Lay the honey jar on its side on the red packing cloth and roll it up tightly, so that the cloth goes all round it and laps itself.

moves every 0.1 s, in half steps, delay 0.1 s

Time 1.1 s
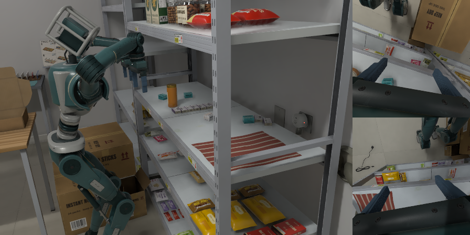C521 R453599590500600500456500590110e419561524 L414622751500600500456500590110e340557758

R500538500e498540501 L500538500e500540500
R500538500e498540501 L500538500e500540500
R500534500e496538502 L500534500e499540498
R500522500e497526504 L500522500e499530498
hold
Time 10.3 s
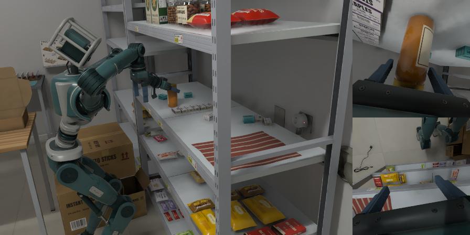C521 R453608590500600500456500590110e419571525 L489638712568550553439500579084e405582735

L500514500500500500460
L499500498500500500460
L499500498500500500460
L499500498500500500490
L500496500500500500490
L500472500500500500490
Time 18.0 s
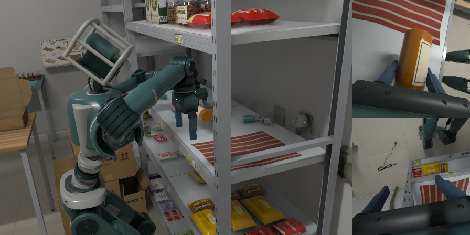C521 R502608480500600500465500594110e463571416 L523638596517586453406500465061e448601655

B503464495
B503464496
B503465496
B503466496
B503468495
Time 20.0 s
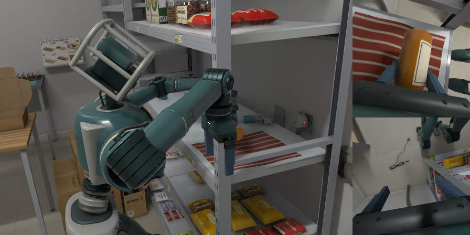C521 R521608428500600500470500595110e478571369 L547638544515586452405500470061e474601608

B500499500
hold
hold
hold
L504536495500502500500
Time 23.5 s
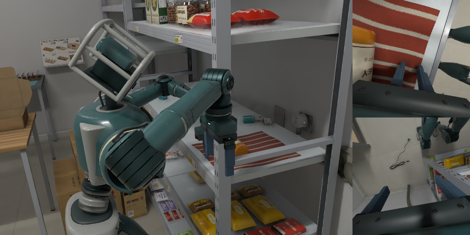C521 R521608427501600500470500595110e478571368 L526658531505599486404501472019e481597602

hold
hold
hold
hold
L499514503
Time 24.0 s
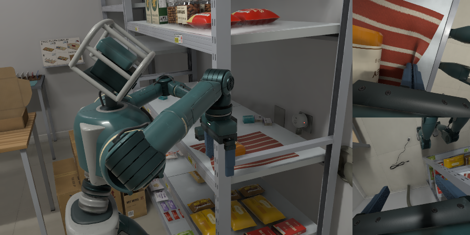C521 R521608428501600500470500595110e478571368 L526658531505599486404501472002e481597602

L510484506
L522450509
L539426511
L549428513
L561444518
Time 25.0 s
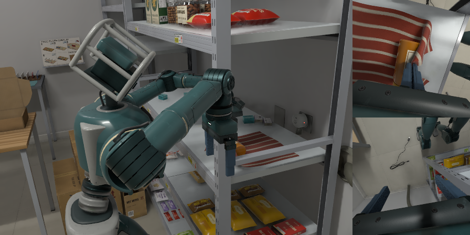C521 R521608428500600500470500595110e478571368 L549640539508599488404505472002e487591594

L565506521505500484500
L564508519506500481500
L565510521505500479500e510502488
L565510521505500479500
L565510521507498478500
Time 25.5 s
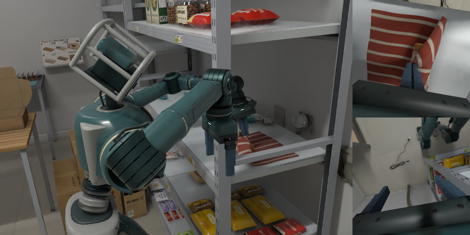C521 R521608428500600500470500595110e478571368 L567642544523597492406520472002e491592590

L562514520508498480500
L558518517506500481500
L551524517503500485500
L543530514503500487500
L538534512503500489500
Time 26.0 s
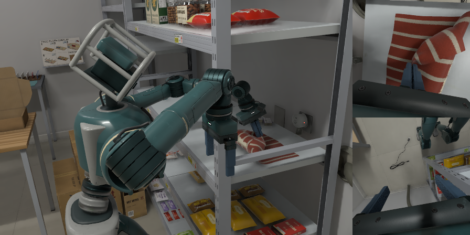C521 R521608428500600500470500595110e478571368 L582647548538592497411536473002e494597586

L535536511504500491500
L531532509503500492522
L518522504502500495500
L506508504e501496497
hold
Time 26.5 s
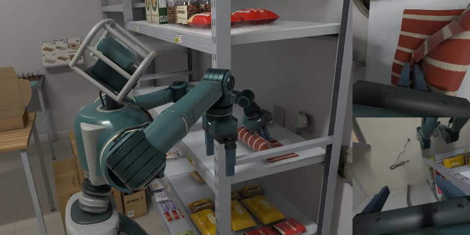C521 R521608428500600500470500595110e478571368 L589654550544590499413542474018e497601584

hold
hold
L500494500
L504472500
L507446501501500497540
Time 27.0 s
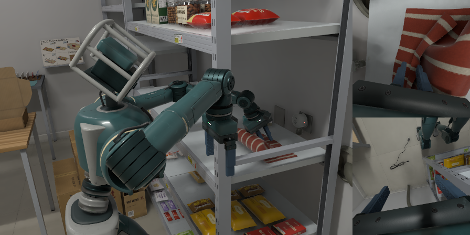C521 R521608428500600500470500595110e478571368 L589654550544590499413542474024e497600584

L504432500505498488540
L500426500511496478540
L496424500517496467540
L491426500521494458540e468454530
L487442500523494452540e466462531
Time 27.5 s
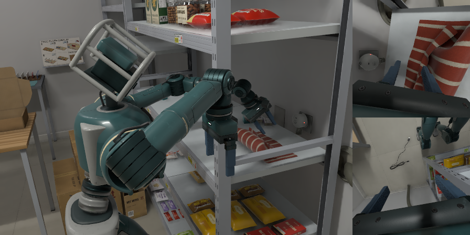C521 R521608428500600500470500595110e478571368 L589635551560579508424560477060e491590588

L485458501520494452540e476490528
L482474500518494452537e484542535
L481478498519496450500e494604537
L480480501519494450500e497632529
L479484506518492452500e490626516
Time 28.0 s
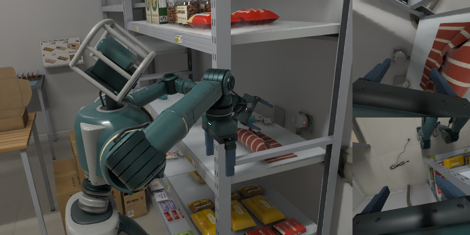C521 R521608428500600500470500595110e478571368 L585625550588542522460591488105e487604597

L479498504515494463500e491602505
L485514501510496475500e489578501
L489528501e491564496
L493532499e491552496
L497522499e494534496
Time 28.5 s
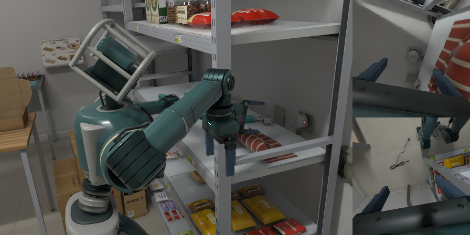C521 R521608428500600500470500595110e478571368 L580627550594517528483598495109e485625597

Le497514499
hold
hold
L518510504e503514492
L539508511e509522482
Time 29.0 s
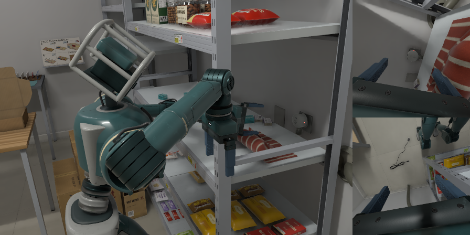C521 R521608428501600500470500595110e478571368 L580627550595516528484599495108e485627596

L558508517e513530473
L569510521e515534468
L574510523e518536460
L576510522e519534454
L577510524e522528451
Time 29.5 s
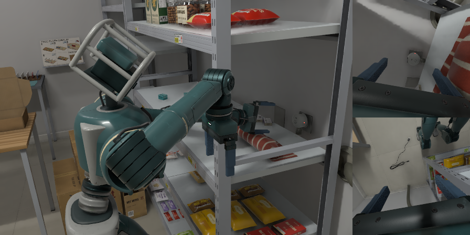C521 R521608428500600500470500595110e478571368 L597628555594518529483598495110e489635587

L575510524e525520447
L574510523e526508446
L572510522e530486453
L556500517501502497500
L532490510
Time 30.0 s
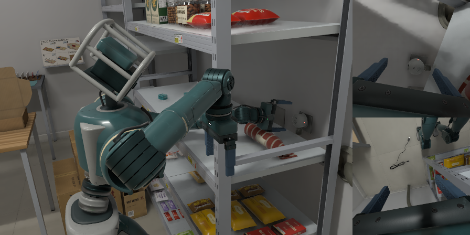C521 R521608428500600500470500595110e478571368 L616630561594518529482598495109e497634575

L487474497
L448464482500500500500
L431480479
L438500480e473522532
L460518487
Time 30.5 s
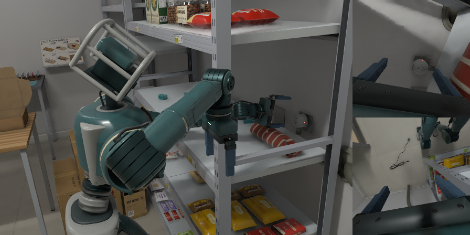C521 R521608428500600500470500595110e478571368 L607624559594517528483598495110e492637581

L483522493
L497518499
L500506500
hold
hold
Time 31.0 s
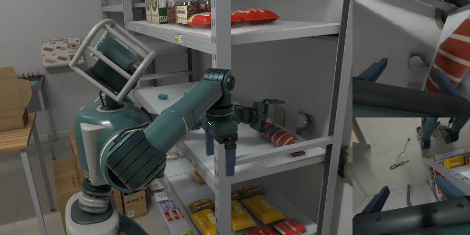C521 R521608428500600500470500595110e478571368 L604627557594517528483598495110e491639581

hold
hold
hold
hold
hold
L508500503
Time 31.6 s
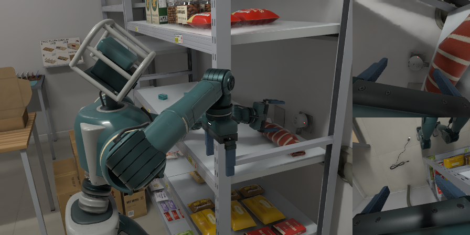C521 R521608428500600500470500595110e478571368 L604628557594517528483598495110e491639581

L513500504
L513500504
L513500504
L511500503
L507500501
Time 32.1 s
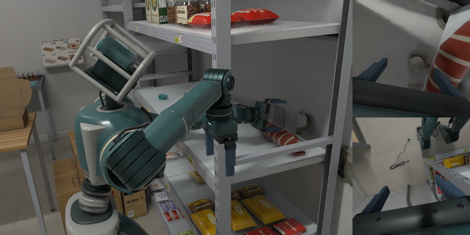C521 R521608428500600500470500595110e478571368 L607627558594517528483598495109e492638580

L503498501
L501494502
L500488500
L497478499
L480448492498500505500e507472510
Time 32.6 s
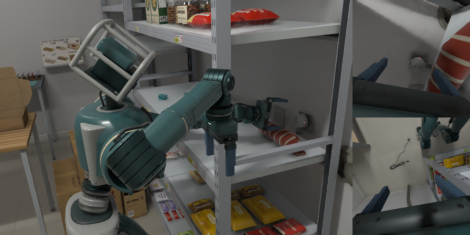C521 R521608428500600500470500595110e478571368 L607625558594517528483598495110e493637580

L462418488496500513500e510454515
L441406481493500522500e512444514
L431418479492500524500e513448507
L452448484496500518500e508466503
Le504484500
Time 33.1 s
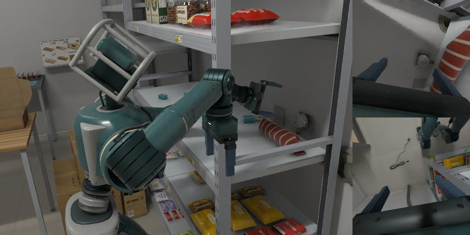C521 R521608428500600500470500595110e478571368 L594605555591532527469595491110e495625583

hold
hold
hold
hold
L500500500
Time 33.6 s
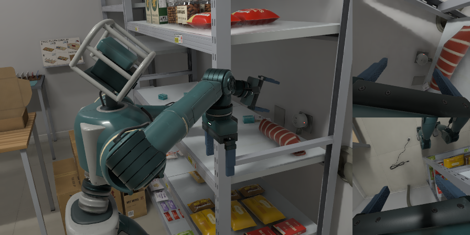C521 R521608428500600500470500595110e478571368 L594605554590534527467594490110e496625583

hold
hold
hold
hold
hold
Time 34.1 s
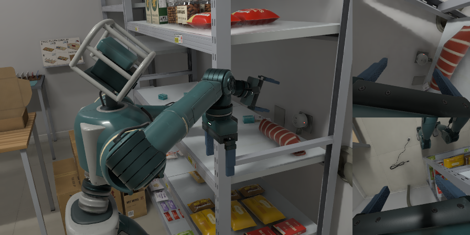C521 R521608428500600500470500595110e478571368 L594605554590534527467594490110e496625583

done
